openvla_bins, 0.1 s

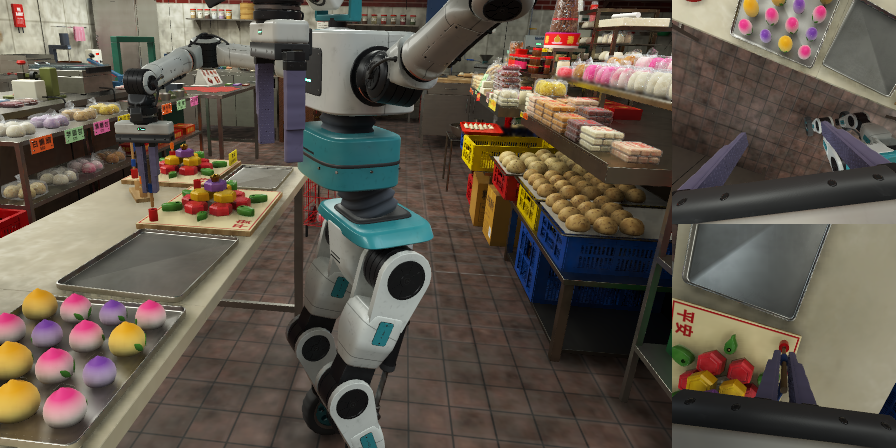R -469 -92 1309, -2 94 34, -100 -1 -3, 13. L -83 -116 749, -3 94 33, -38 -32 87, 128. Base. Camera 467, 2 -94 -34

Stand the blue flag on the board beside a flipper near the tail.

128 129 128 128 128 128 19 128 128 128 128 128 128 255 128 128 128
